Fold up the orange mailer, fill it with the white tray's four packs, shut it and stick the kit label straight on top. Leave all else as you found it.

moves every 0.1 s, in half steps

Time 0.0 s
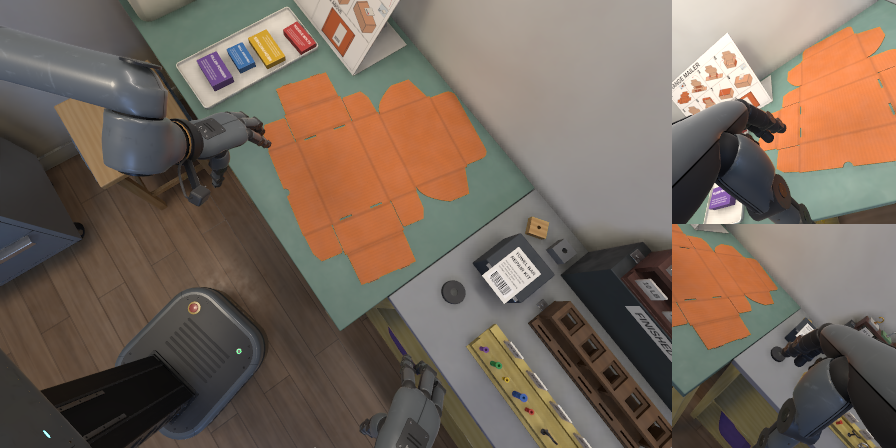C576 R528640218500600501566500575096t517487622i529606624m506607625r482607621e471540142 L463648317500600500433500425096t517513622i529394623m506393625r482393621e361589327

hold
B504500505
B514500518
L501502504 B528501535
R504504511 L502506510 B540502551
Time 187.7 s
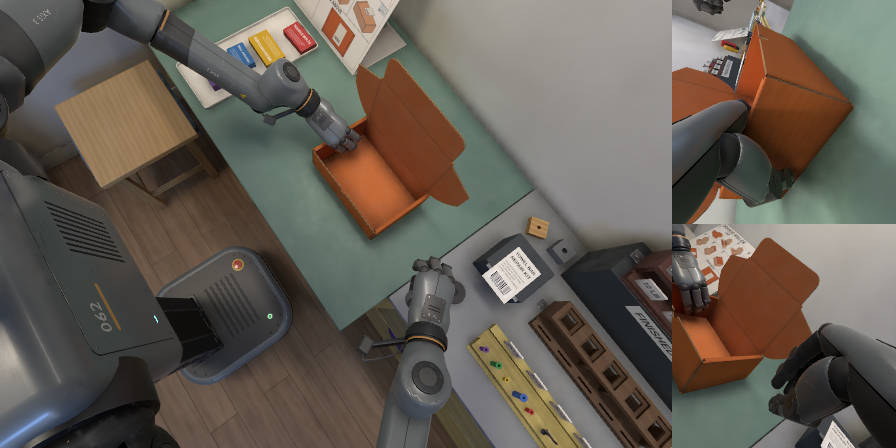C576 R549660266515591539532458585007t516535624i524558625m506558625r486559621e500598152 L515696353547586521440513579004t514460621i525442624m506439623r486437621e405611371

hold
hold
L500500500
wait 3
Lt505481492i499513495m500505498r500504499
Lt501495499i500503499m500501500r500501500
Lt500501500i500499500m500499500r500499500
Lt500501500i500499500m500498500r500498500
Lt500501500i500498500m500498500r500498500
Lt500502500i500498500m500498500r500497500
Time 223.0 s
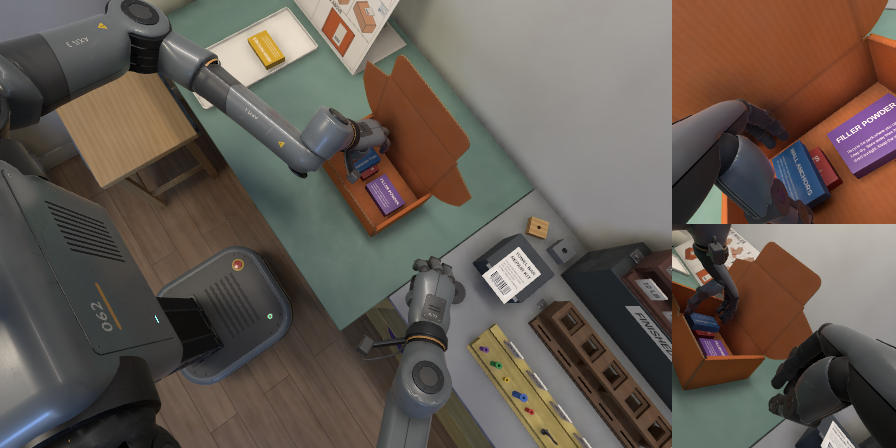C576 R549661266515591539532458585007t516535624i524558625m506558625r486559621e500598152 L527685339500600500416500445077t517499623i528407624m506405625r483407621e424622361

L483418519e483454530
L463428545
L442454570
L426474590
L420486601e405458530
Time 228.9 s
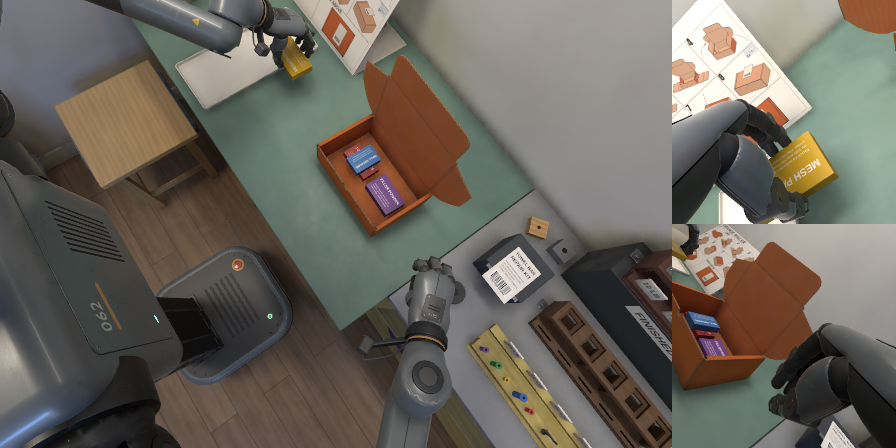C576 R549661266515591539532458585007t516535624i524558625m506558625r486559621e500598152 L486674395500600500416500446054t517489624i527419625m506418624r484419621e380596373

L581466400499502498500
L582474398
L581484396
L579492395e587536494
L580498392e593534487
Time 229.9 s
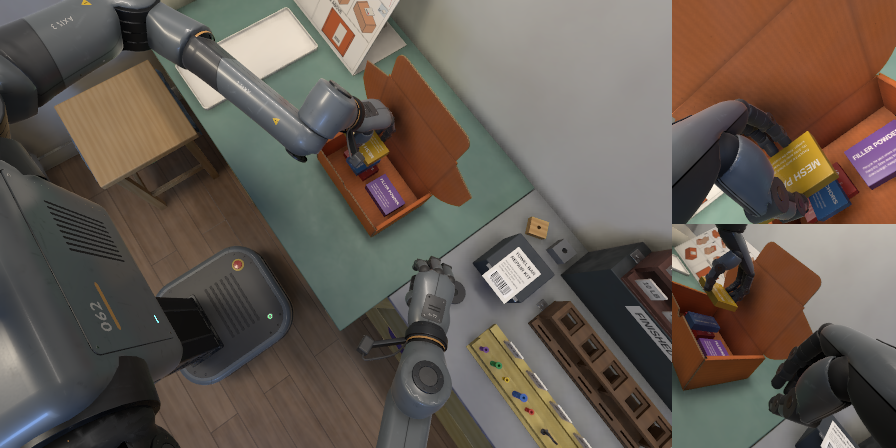C576 R549661266515591539532458585007t516535624i524558625m506558625r486559621e500598152 L530669336500600500416500447054t517489624i527419625m506418624r484419621e426614363

L564520411e580518444
L546540432
L530558455
L518566472
L512562481
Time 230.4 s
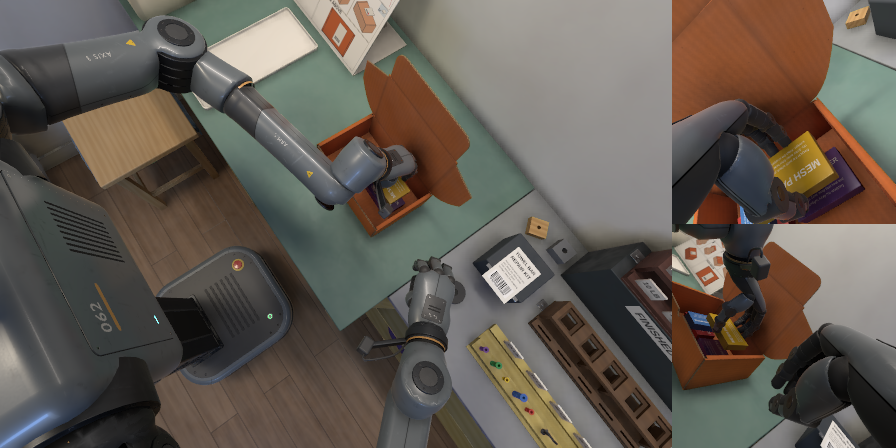C576 R549661266515591539532458585007t516535624i524558625m506558625r486559621e500598152 L541681319500600500416500447054t517489624i527419625m506418624r484419621e440621350

L507550489
L502536495
L501520497
L499512498
hold
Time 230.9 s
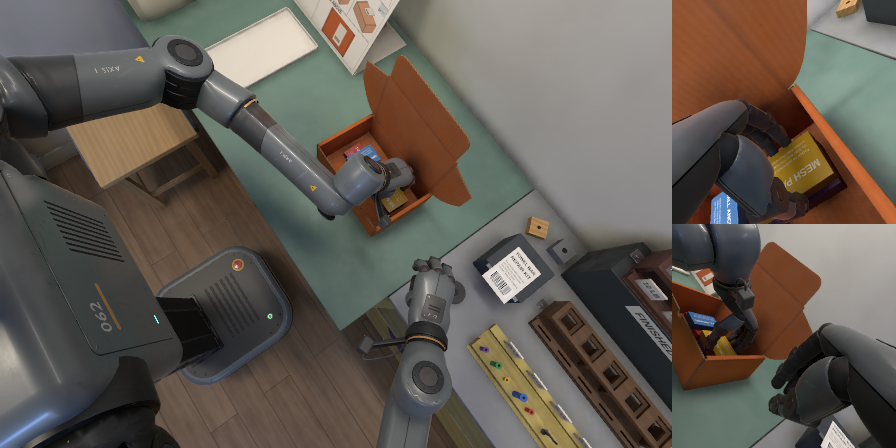C576 R549661266515591539532458585007t516535624i524558625m506558625r486559621e500598152 L543690317500600500415500447054t517489624i527419625m506418624r484419621e441625346

L500502500
hold
hold
R505498502501502504500t500499500i500502500m500502500r500502500 Lt499492499i500505499m500502500r500501500
R509498507503504508500t500493500i501508500m500507500r499507500 Lt500497500i500502500m500501500
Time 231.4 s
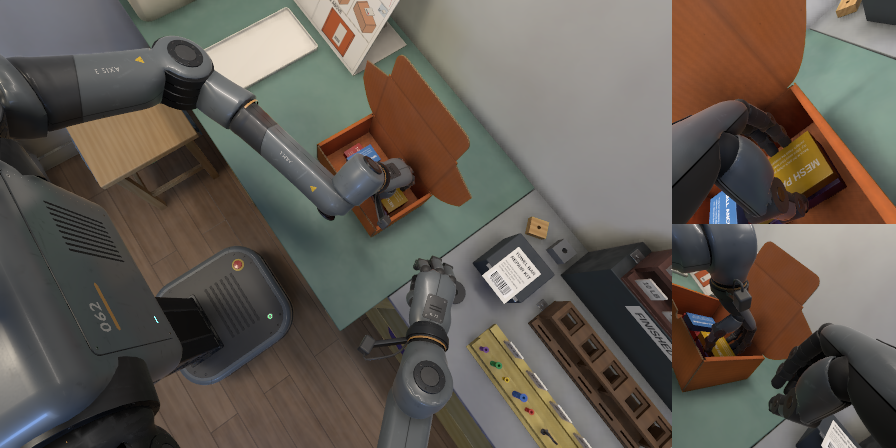C576 R549660267513591539534458584008t516535624i525559625m506559625r486560621e500598152 L543690317500600500415500447055t516489623i527419625m506418624r484419621e441625346

R517496511505506513500t500487500i501513500m500513500r499510500 Lt500501500i500499500m500499500r500499500
R523496515509508518500t500486500i501514500m500514500r499510500 L500498500i500498500r500499500
R526494518510510522500r499510500 L500486500t500502500i500498500m500498500r500498500e503488508
R526494518508512523500 L500468500t500502500i500498500m500497500r500497500
R528494518508512523500 L499440503t500506500i500495500m500494500r499493500
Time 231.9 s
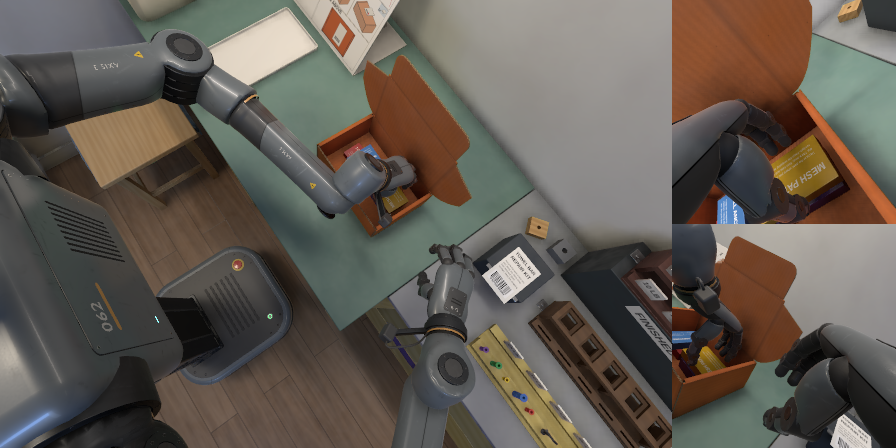C576 R555659272500589546549460578038t516520624i526574625m506574625r485574621e505599156 L543685317500600500415500447060t516492623i527416625m506415624r484416621e442623347

R528494518510512522500 L495422508497500499500i500495500
R526494518510512522500 L482426526492500496500t501503500
R526494518510512522500 L467440544488498491500r500498500e450478554
R526494520510510522500 L453458564483498487500
R525494521510510522500 L443472578477498485500
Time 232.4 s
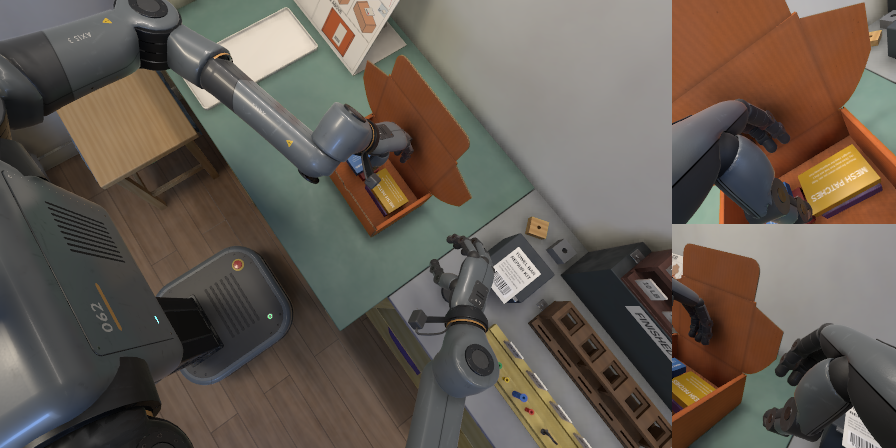C576 R563658277486582555564465568038t516520624i526574625m506575625r485575621e509601161 L535669328508599489416501446069t517496623i527411625m506411624r484411621e430618359

R526494518510512522500 L437476584477496483500
R526496518508512523500 L437478584477496483500e387484545
R525496516508512523500 L438478582477498483500e390474536
R528494518510512522500 L439478584477498483500e394468525
R526496518510510522500 L439478584477496483500
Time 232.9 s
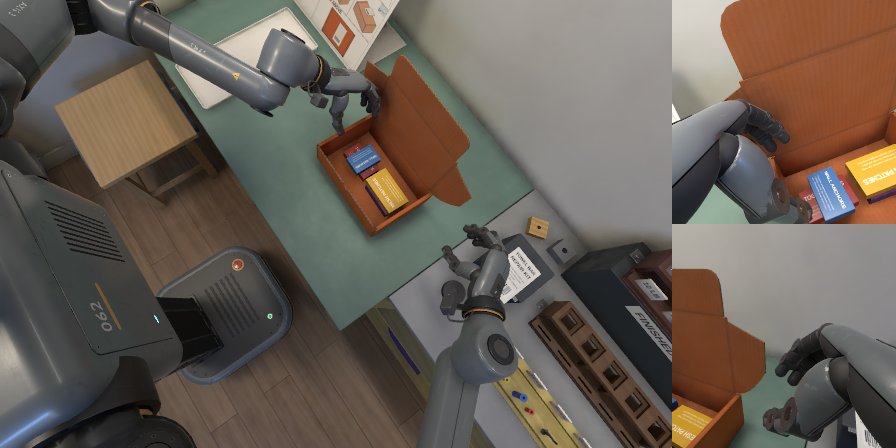C576 R570656283475572564578475558038t516520624i526574625m506575625r485575621e514603167 L518662351525591468418502443069t517496623i527411625m506411624r484410621e400613371

R526496518510510522500 L443480582477496483500t500496500i500501500m500503500r500503500
R526496518510512522500 L462482582474496482500t500491500i499507500m500508500r501509500
R527496516508512523500 L481484581471496479500t500487500i499511500m500512500r501512500
R525498516507510521500 L502486576471496479500t500488500i499511500m500512500r501512500
R523498515509510518500 L517490570472496480500t500499500i500500499m500501500r500504500
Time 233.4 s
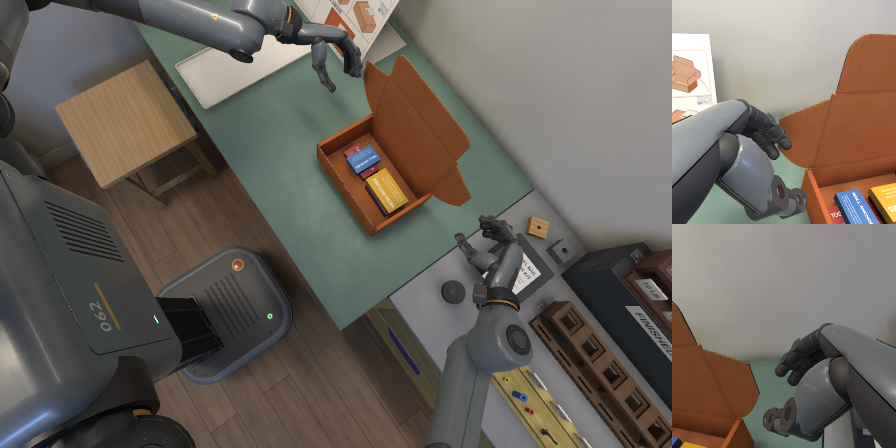C576 R576655288468560573587488548038t516520624i526574625m506575625r485575621e518604173 L513657372542574447421502439044t517483623i526422625m506424625r485423621e384604373

R521498516509510518500 L526490567474496480500t500495500i500502500m500501500r500503500e525498504
R520496514506510517500 L528492564474494480500t500499500i500504500m500502500e526538495
R517496513505508515500 L525492557474496480500t500499500i500503500m500502500e525564487
R512498510507506512500 L516496543479498484500t500495499i500505499m500504499r500501500
R509498507505504509500 L510498528486498490500t500499500i500501500m500501500
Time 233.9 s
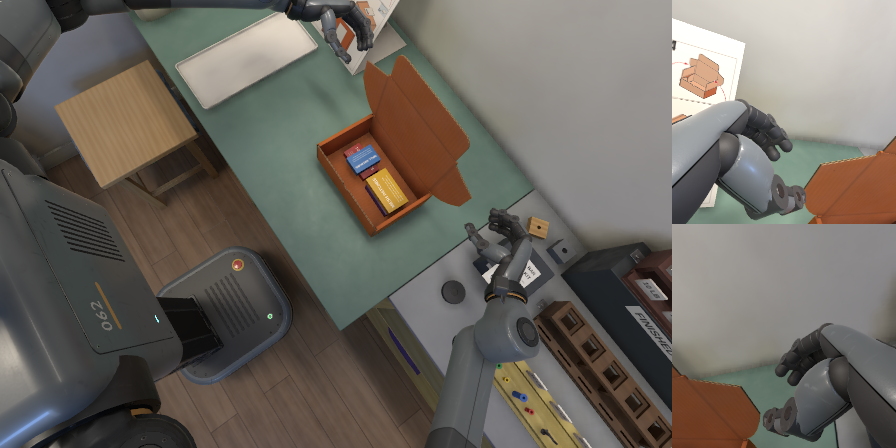C576 R581654291465551579591498541038t516520624i526574625m506575625r485575621e520606177 L520654387555552435423501436038t517480623i526426624m506425624r485425621e391613371

L507498512492498495500t500495500i500503500m500501500
Lt500501500i500500501
hold
Li500499500
R500500500
hold
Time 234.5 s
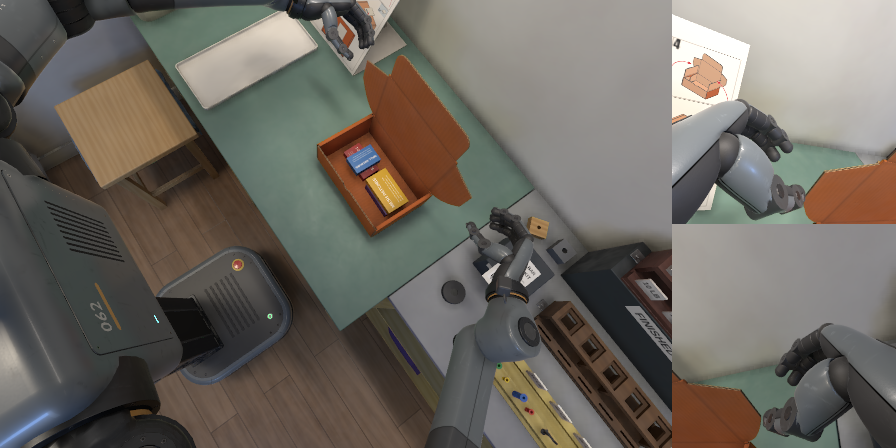C576 R581653291465550579591499541038t516520624i526574625m506575625r485575621e520606178 L521654388557549434424501435039t517480623i526426625m506425624r485425621e393615370

R499500498
hold
R499498498
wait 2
L499500498
R493500511 L502500489501498502500
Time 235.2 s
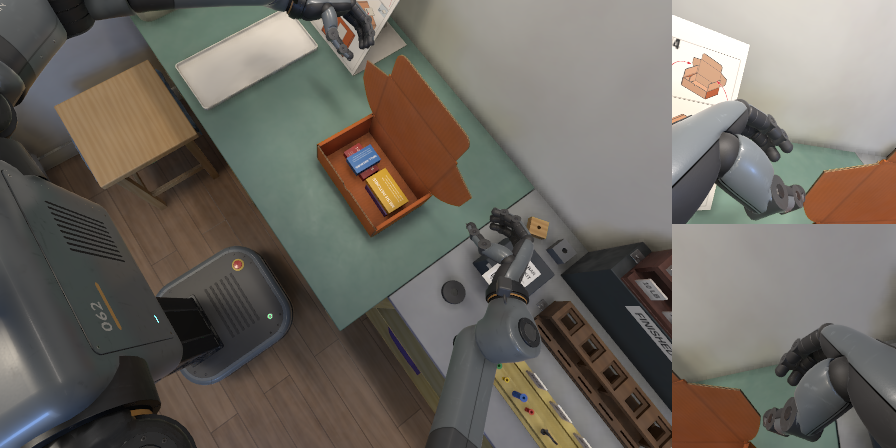C576 R581653291465550579591499541038t516520624i526574625m506575625r485575621e520606178 L521654387557550434424501435039t517481623i526426625m506425624r485425621e392615370

R485500524498498501500 L506500476501494502500
R476500539499498503500 L517498464500492500500
R469498550t500506500i500496500m500497500r500497500 L524498455500494500500t500498500i500503500m500502500r500503500
R466502548t500508500i499494500m500495500r500495500 L524500455t500496500i500505500m500505500r500505500
R471500543t500508500m500495500 L522500462i500505500
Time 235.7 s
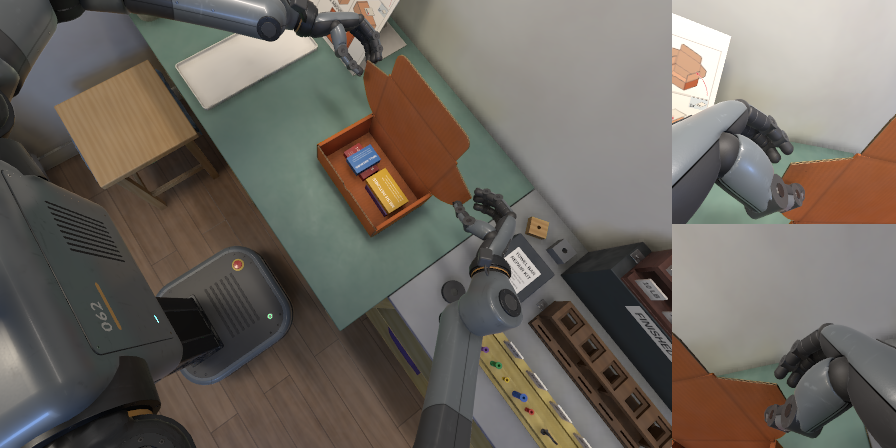C576 R573654303464550579591500542029t516525624i526570625m506571625r485571621e522607182 L526654377559550437427500432033t517478623i526429625m506429624r485429621e393609372

R480498533t500506500i499494500m500495500r500495500 L520500472t500497500i500505500m500505500r500505500
R487498522500498500500t500506500i499494500m500495500r500495500 L514500480t500497500i500505500m500505500r500505500
R493500511t500506500i499494500m500495500r500495500 L507500489i499505500m500505500r500505500
R497500503t500506500i499494500m500494500r500495500 Lt500497500i499505500m500505500r500505500
Rt500506500i499494500m500494500r500495500 Lt500497500i499506500m500505500r500505500
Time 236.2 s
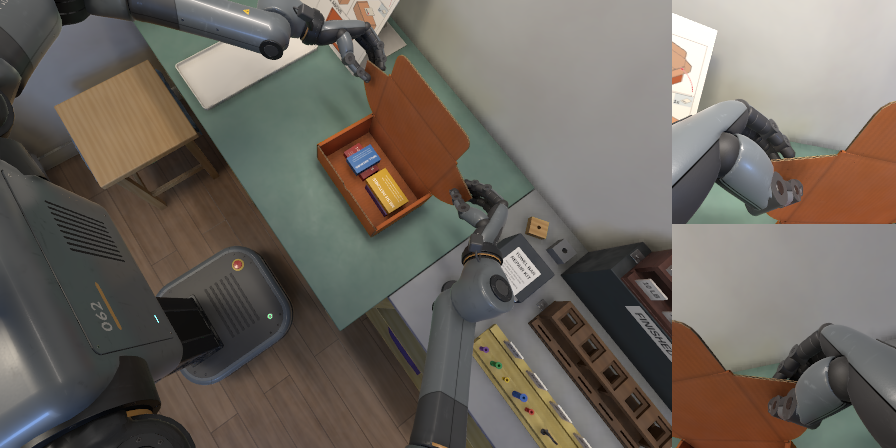C576 R571653307463550578590500543012t516534624i525561625m506563625r486564621e523608184 L528654373559550437427500432022t517474623i525437625m506436624r486436621e395609372

Rt500506500i499493500m500494500r500495500 Lt500497500i499506500m500505500r500505500
Rt500506500i499493500m500494500r500495500 Lt500496500i499506500m500505500r500505500
Rt500506499i499493499m500494499r500495500 Li499506499m500505500r500505500
Ri500497499m500494499r500495500 Lt500496500i499506499m500505500r500505500
Ri500497499m500499500r501494500 Lt500496500i499505500m500505500r500505500
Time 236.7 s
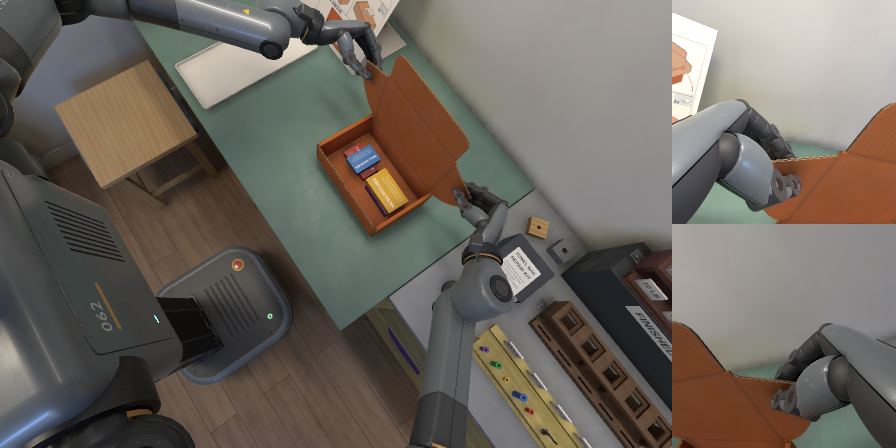C576 R571653307463550578590500543000t516539624i524555625m506556625r487557621e523608184 L528654373559550437427500432008t517469623i524446624m506444625r487444621e395609372

Rt502518493i499490496m500497498r500494499 Lt500496500m500505500r500505500
R499500498500502500500t505532485i499482492m500493496 Lt499496500i500502500m500504500r500504500
R497500499500506500500t507541477i498477488m500490494r501494497 L497500499498494501500t499496500m500503500
R495500498500512500500r501493497 L497500492498490501500t500498500r500500499e483538487
R490500497500520500500t507538478m500490495 L495502485500482500500t502487496i499508497m500504498r500503499e476578470
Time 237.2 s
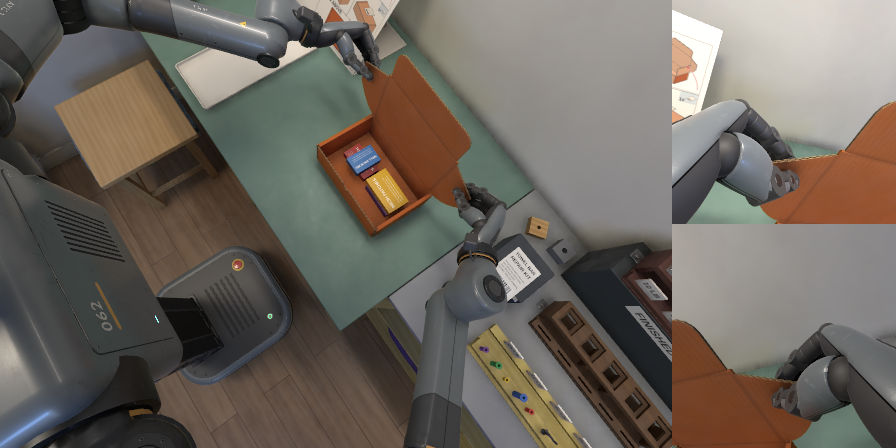C576 R570653307469550581593500536000t516541624i524554625m506555624r487555621e522609183 L528654373562550440431499428001t517465624i524448625m506448625r487447621e393613371

R484500497500528500500i498477488 L494502483500474500500t503474489i499516493m500508496r500504498
R480502499500532500500 L492500484499468498500t505464481i498522489m500511493r500506498
R479502501500534500500e480538490 L492500484499466498500
R476502504501536502500e482536498 L492502484499464498500i498522489m500512494
R474502505503536501500e481548505 L495502481499464498500m500512494r501506497
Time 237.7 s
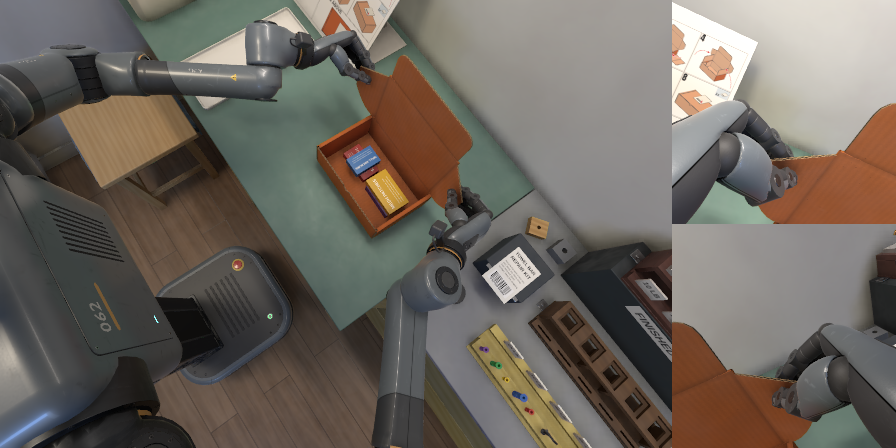C576 R567653305496551586600500505000t516542623i524554625m506555624r487556621e516618179 L525654370578550462456500410000t516462622i524450625m506449624r487447621e389640355

R472502506502536499500e477558513 L496502476500466500500
R474502510500536500500e478558523 L497502474500466500500i498522488
R472502512501534502500 L501504472499466498500
R469502515503534501500e477560542 L502504470497466499500
R469502520502536499500e471568555 L506504464498466501500
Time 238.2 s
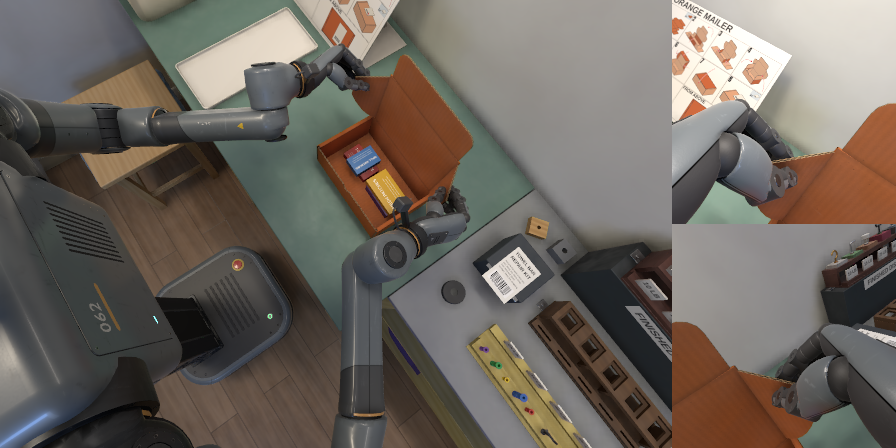C576 R561653306525551583596500471000t516542623i524555625m506555624r487554621e511632185 L524653365586550489487500401000t516463622i524450625m506449624r487449620e393655336

R469502526502534499500t508537479i498474488e473562567 L510504462500468500500t506466482i498523488r500503499
R469502532503532501500e480548573 L515504460499470498500
R469502537503530501500e486536578 L522504460499472498500
R474502535500522500500i498472486m500492496r500498499 L522504467498480501500e541504472
R479502531500512500500t504529485i498478490m500493497 L520504472498488501500t503473488i498520491m500507496r500501500e529498492
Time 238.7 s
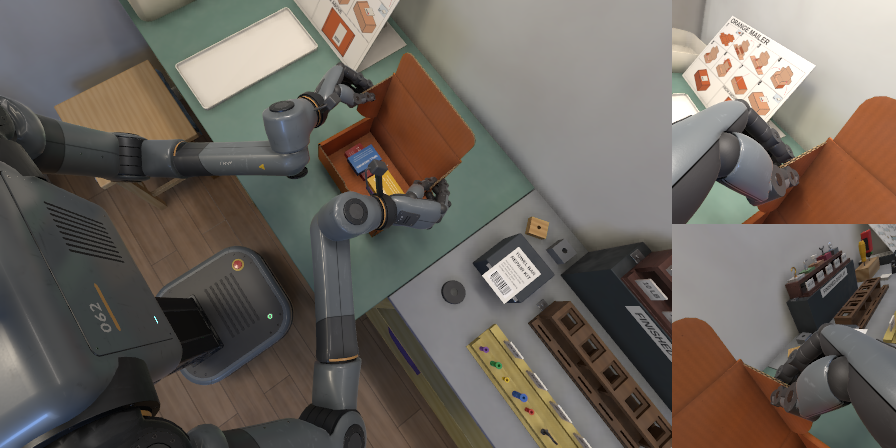C576 R557653310549550571583499444000t518542623i524558626m506555624r487551620e506644202 L526653359586550513515500401000t518463623i524448625m506450624r487452619e404660323

R484502525t501510496i499492497m500497499r500499500 L518504479t501490497i499508497m500503499e515496501
Rt499499500i500499500m500499500r500501500 Lt499501500i500501500m500501500r500499500
Rt499498500i500499500m500500499r500502500 Lt499501500i500500499m500500499r500498500
Rt499498500i500500499m500501500r500503500 Lt499501499i500499499m500499499r500497500
Rt499499499i500499499m500501499r500503500 L508504493t499501499i500497500m500498499r500496500
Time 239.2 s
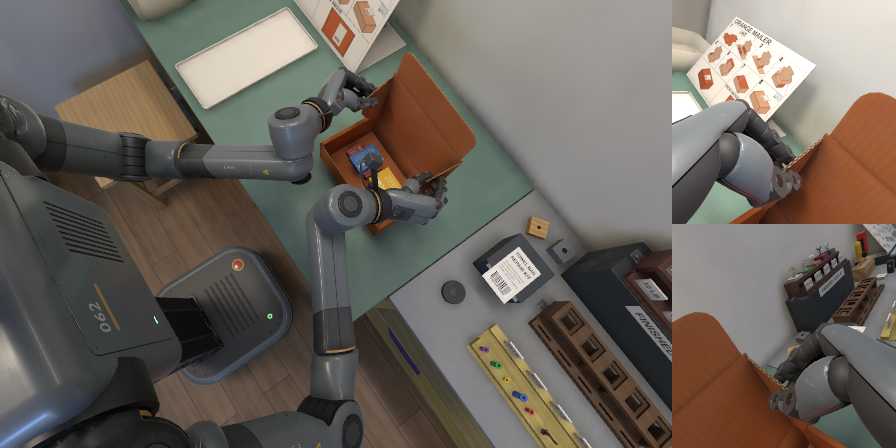C576 R555653312549550571582500443006t518538624i525563627m506558624r487553620e505645205 L527653357586550514516500401004t519467623i524445626m506448624r487450619e406660323

Rt499495500i500503499m500505500r499506500 Lt499504499i501494498m500493500r499492501
R498500507t499489499i501507498m500512499r499510501 Lt498510500i501488497m500487501r499488501
Rt499483499i501513497m500516500r499515501 Lt499515501i502480495m500486501r499484501
Rt499487500i501510497r499514501 Lt499510500i502480495m500486500
Ri501506497m500504501 Lt500504500i501486497m500491500r499490501
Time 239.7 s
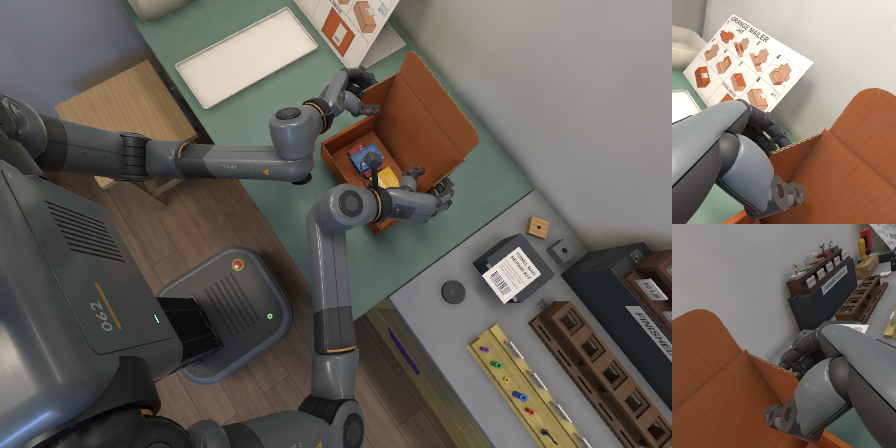C576 R555654313548550572583500445037t517522623i526577624m506574624r485570621e505645205 L528654357586550512515500401038t517480623i526422621m506430624r486432620e406660323

R498498501500500500500i500501498 Lt500499500i500500502m500494500
Ri500499499 L500500500i499506503m500497500
R503500497500496500500i500497501m500498500 L498502505500504500500i499508503
R507500489500490500500i500495502 L491502512500508500500r500499500
R513500476500484500500m500498500 L484500521500516500500m500501500
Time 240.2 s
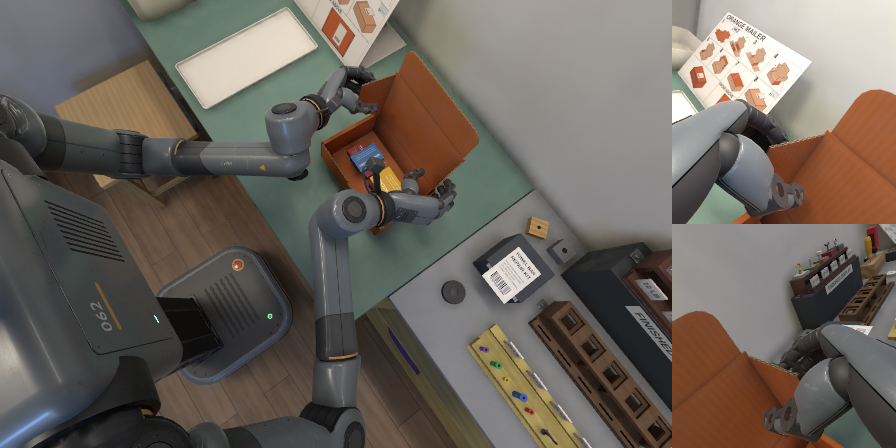C576 R556653311544550574586500449037t516520624i526575624m506573625r485572621e506644202 L526654358586550508510500400037t517479623i526426625m506425624r485428621e404659324

R515502465500478500500i500496501 L474500529500522500500i500503500m500502500
R513500455500476500500i500497501 L464498530500524500500
R509500443500478500500m500500499e501466415 L452498532500522500500i500501500e431486538
R497500439500482500500i500501500e495464417 L445498524500518500500i500499500e426484531
R491500439500486500500i500501500m500501500e479476425 L442498517500514500500i500499500e428484520
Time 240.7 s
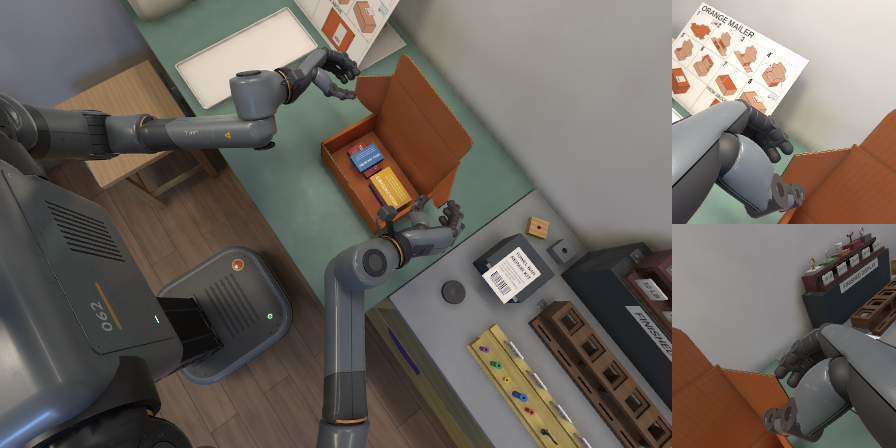C576 R557653298529550582594500467035t516520624i526572625m506572624r485572621e505636181 L515654365586550491490500400035t517479623i526428625m506427624r485427621e387657333

R489500453500492500500e472492446 L453500511500508500500e444488510
R491500469500496500500e477500466 L468500505500504500500
R497500486e488502483 L484500504500502500500
Re496500495
hold
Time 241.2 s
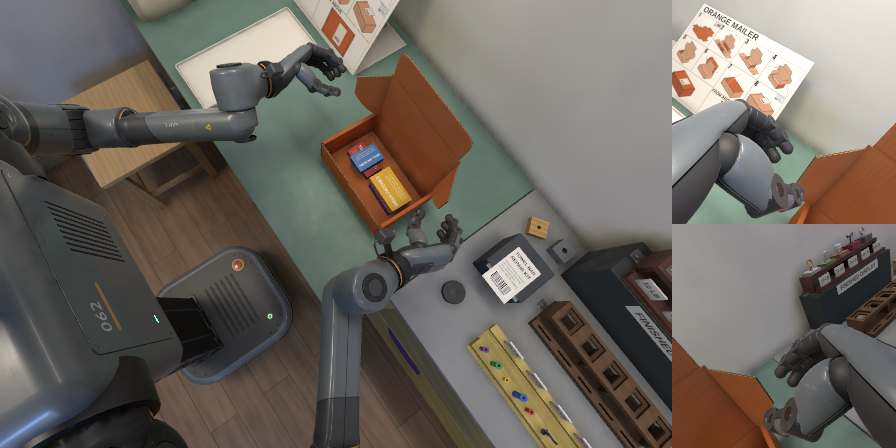C576 R556653292527550582595500469036t516520624i526572625m506573625r485572621e501635173 L509654367586550489487500401035t517479623i526428625m506427624r485427621e378655334

hold
Rt501501500 L500500500
Rt515506500i501510500m500504501r500501500
Rt541526493i503534496m500518503r499512501
Rt551546477i506558482m500553497r497530500
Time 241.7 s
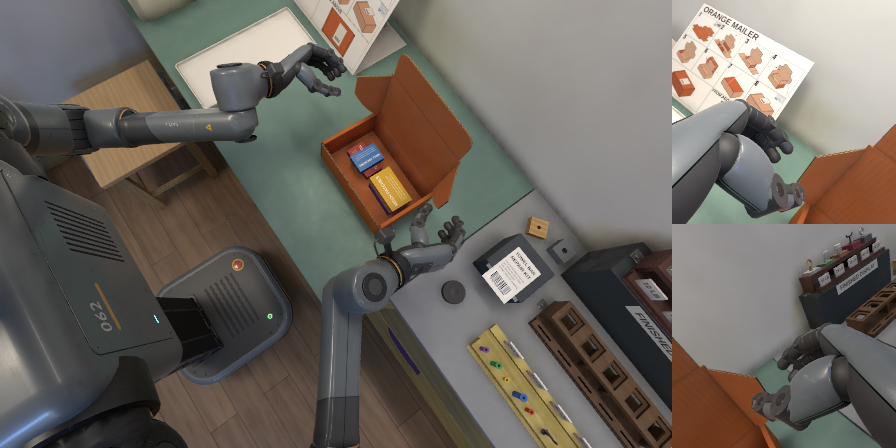C576 R556653292527550582595500469039t546534622i528595624m506585627r485579622e501635173 L509654367586550489487500401035t517479623i526428625m506427624r485427621e378655334

R500500500500498500500t536561462i506552477m500567482r494558486
Rt501561457i503530481m500555476r494556477
Rt487540471i501513489m500524484r497533482
Ri501508492m500510491r499510492
Rt492506497i501506494m500506494r499506494
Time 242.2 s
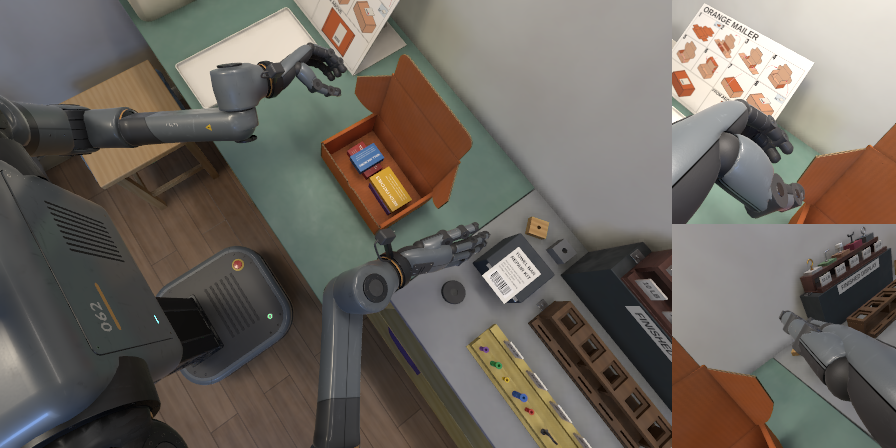C576 R556653292526550583595500470026t560602575i533640599m506649605r479638603e501635173 L509654367586550489487500401035t517479623i526428625m506427624r485427621e379655334

Rt499501499
Rr499505495 Lt515495501i501489501m500495502r500499500
Rt500500499 Lt540475493i503468496m500475504r499487502
Rt498501500 Lt551454478i505448486m500451499r497462498
Lt536439461i506445474m500439485r495445488
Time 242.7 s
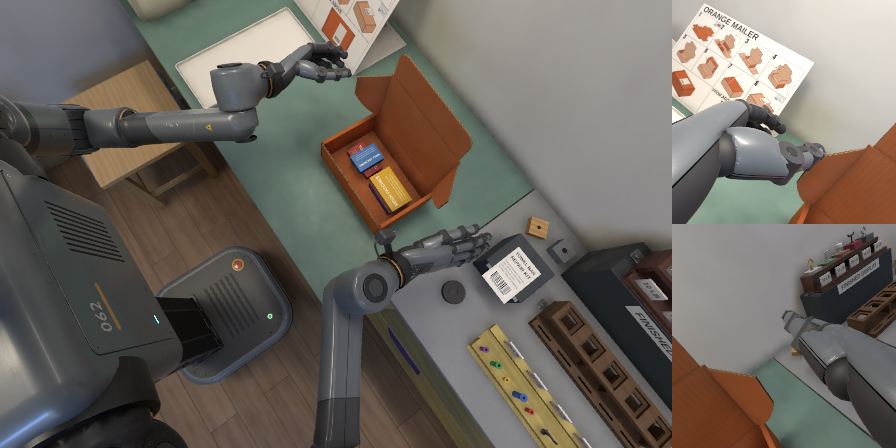C576 R556653292526550583595500470028t559603574i533642597m506653602r478644597e501635173 L509654367586550489487500401044t566448612i530386618m506390628r483401622e379655334

Lt501439456i504462476m500452479r495446476
Lt488461471i502483486m500473483
Rt501500500 Lt488483488i501493493
Lm500492492r499495494
L499500498500502500500t496497499
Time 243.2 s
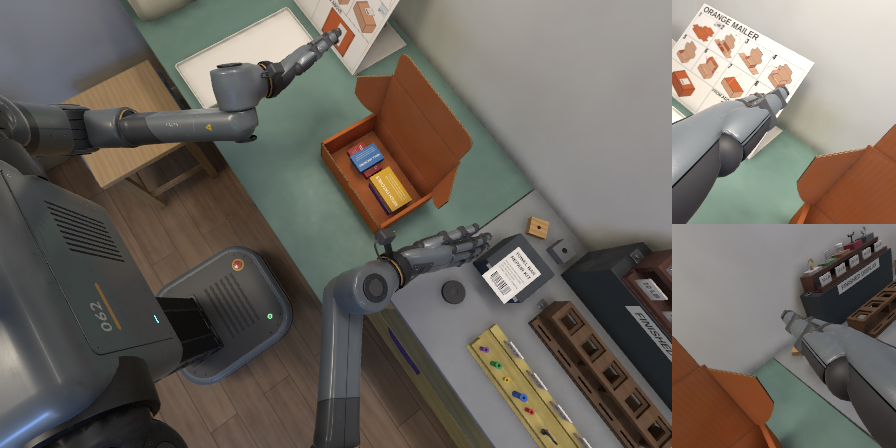C576 R556653292526550583595500470029t560602574i533642597m506653602r478644597e501635173 L509654367586550488487500401029t562399575i533357597m506350605r478357598e379655334

R499496503498498501500 L496500495503506501500r500498498
R496490506494492500500 L490502491505510502500m500498498
R493480509489486498500t498501500 L482504485506518504500t500500499
R492472513484480497500 L474506482509526507500t500500499
R491470516482478498500 L471504479511530507500t499500500
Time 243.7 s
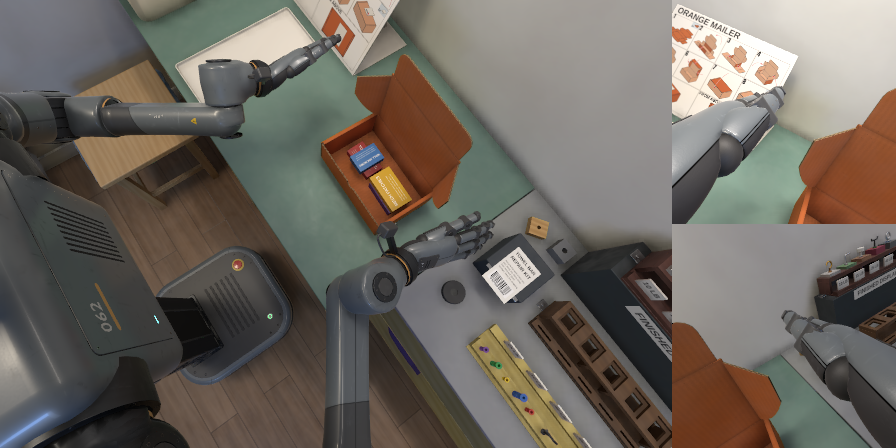C576 R554649294517558580598496482028t559603574i533642597m506653602r478644597e505630172 L504655363581554478471505405029t559397574i533357597m506347601r478356597e372650338

R490468519482476498500t501500500 L470506475511532507500
R492468518482476498500 L471506474511534507500
R491466516482476498500 L471506474511534507500
R491468516482476498500t499500500 L470504475513532506500e464428547
R490468519482474498500t498501500 L470504475513532508500e468422548
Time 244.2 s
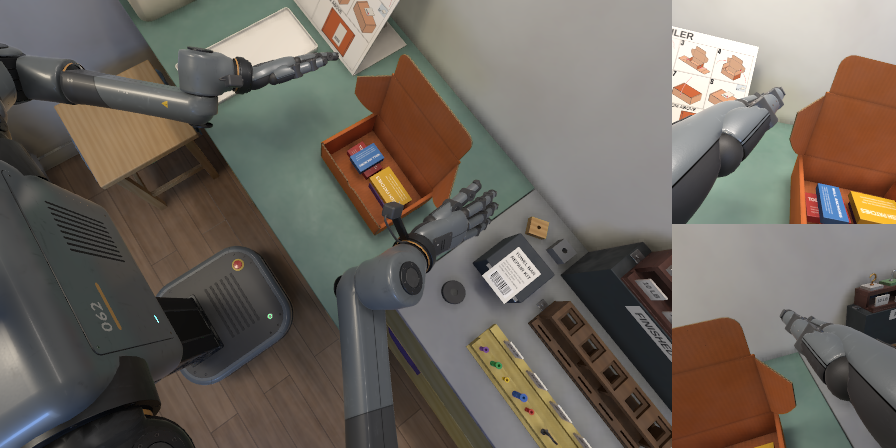C576 R551641299500570571600493507029t561602574i533642597m506653602r478644597e513618173 L495657355568563462442513420029t558397574i533357597m506347601r478356597e359634350

R490468519482474498500t498501500 L471506474512532509500
R492466518482476496500t498501500 L473506473512532509500
R492466518482476496500e526446518 L473504473511534507500
R490468520482476498500t501500500e524450519 L471504474511534507500
R490468520482476498500t499500500e521460524 L471506474512532509500
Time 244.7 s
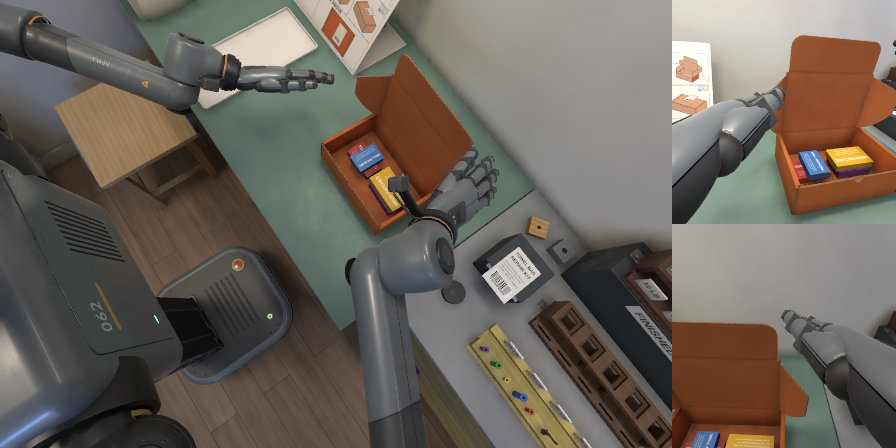C576 R547632304486582556595494531029t560603574i533642597m506653602r478644597e521604178 L487659347549572451419517443029t558397574i533357597m506347601r478356597e356612360

R490468519480476499500t499500500 L475506473513530508500
R492468518480478499500t497501500 L489504476517526505500
R490468520482476498500t495502500 L503504478520520503500
R489468521482476498500t498501500 L520506478528512501500
R490468519482476496500 L534508477533506497500
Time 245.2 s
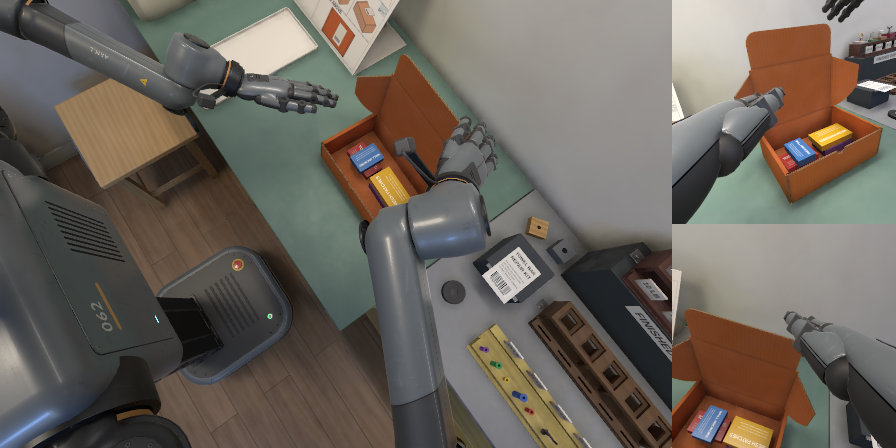C576 R544624309477590536585500553028t557604574i533642597m506653602r478644597e526595187 L487661341538583459410523464029t558397574i533357597m506347601r478356597e360603365

R490468519482476496500 L541508477533504497500
R489468521482476498500 L543506478535504496500
R489470521482476498500t501500500 L544506480534504494500
R489470521482476498500 L544508480534502494500
R489474523484478497500 L541508479535502496500
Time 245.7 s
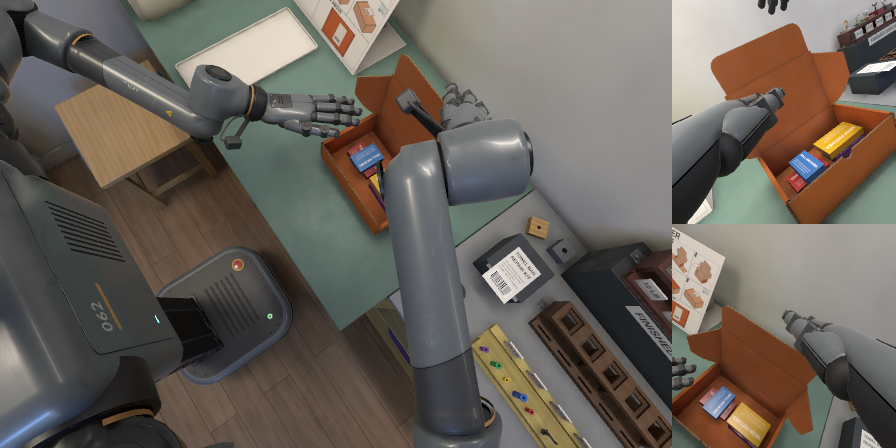C576 R541616314474595514570509571028t559603574i533642597m506653602r478644597e529589199 L499663336541590487410537477029t558397574i533357597m506347601r478356597e370620364

R489482529486480497500t501499500 L543506478535504496500
R494502543489484498500t501500500 L552506479530504495500e559540493
R498522554493490498500t499500500 L561506480524502496500e568536493
R499538556 L571502485514500497500
R496546548 L577498489506500498500
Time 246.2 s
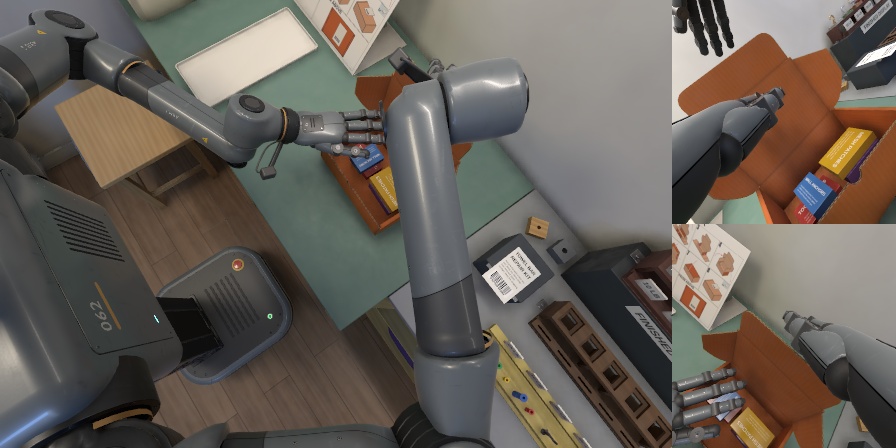C576 R539621327474596504562514577028t558603574i533642597m506653602r478644597e531589214 L516665331544590506411544487029t558397574i533357597m506347601r478356597e388631362

R489542527 L570496498
R485534505 L555496506
R483524495 L537496508
R487514494 L520496510
R492510495 L507498508500500500500
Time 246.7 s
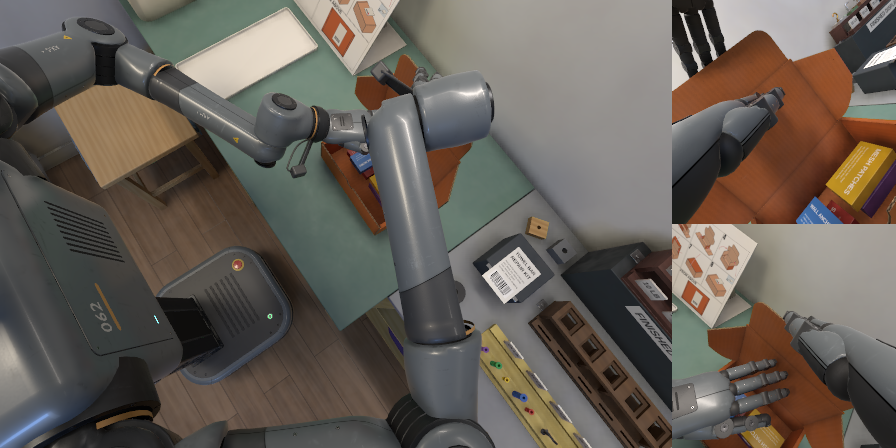C576 R536628328474596505563513577028t557603574i533642597m506653602r478644597e530593216 L527664333544590506411544488029t558397574i533357597m506347601r478356597e400633361

R492510495
R488512491503500497500
R483516487504500492500e501502478
R480518486505500492500
R481520488505500492500
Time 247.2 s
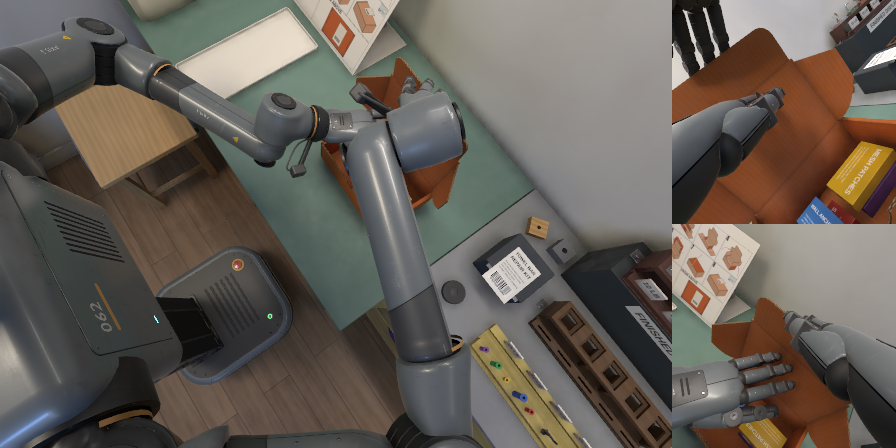C576 R532631325480598509564506577029t557603574i534645594m506653601r478644597e530595212 L527664332544590506411545488029t558397574i533357597m506347601r478356598e400633361

R481522488505500492500
R480524486505498492500
R480526486504498492500i500496504
R481526488504500492500i499496505
R481526488504500492500i499495506 Lr500499498
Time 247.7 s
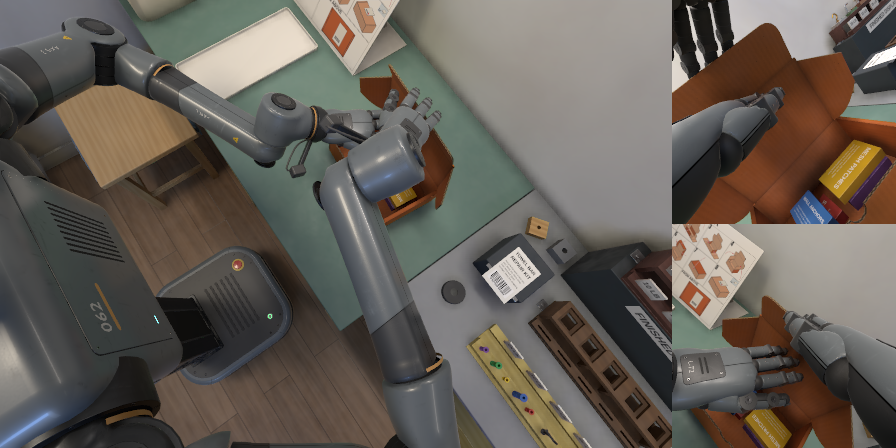C576 R527636323489598516564495577030t557603574i534646593m506653601r478644597e530599206 L527664332544590506411545488029t558397574i533357597m506348602r478357599e400633361

R483526489504500492500 Lr500498497
R488520491502500493500i499494507
R491514493501498497500i499494507 Lm500499498
Ri499494507
R497506497498500501500i499494507 Lr500497496
